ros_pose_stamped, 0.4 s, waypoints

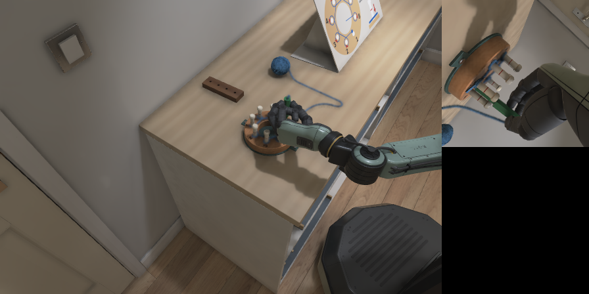R 456 256 921, 85 -52 0, 52 85 -9, 12, tips 20 40 148, 31 72 149, 8 70 149, -13 51 68. Base. Camera 34 712 1539, 54 -30 -79, -58 -81 -9
pose: {position: {x: 0.4558, y: 0.2556, z: 0.9209}, orientation: {x: 0.160, y: 0.690, z: -0.223, w: 0.670}}
gripper: {position: 0.0117}
thumb: {thumb_x: 0.0195, thumb_y: 0.0402, thumb_z: 0.1484}
index: {index_x: 0.0308, index_y: 0.0720, index_z: 0.1494}
middle: {middle_x: 0.0084, middle_y: 0.0701, middle_z: 0.1495}
ring: {ring_x: -0.0134, ring_y: 0.0514, ring_z: 0.0677}
base: {forward: 0.0000, left: 0.0000, turn_left: 0.000}

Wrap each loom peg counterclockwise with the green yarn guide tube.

pose: {position: {x: 0.4636, y: 0.2239, z: 0.9208}, orientation: {x: 0.162, y: 0.689, z: -0.225, w: 0.669}}
gripper: {position: 0.0000}
thumb: {thumb_x: 0.0212, thumb_y: 0.0581, thumb_z: 0.1424}
index: {index_x: 0.0297, index_y: 0.0652, index_z: 0.1471}
middle: {middle_x: 0.0078, middle_y: 0.0610, middle_z: 0.1458}
ring: {ring_x: -0.0134, ring_y: 0.0505, ring_z: 0.0681}
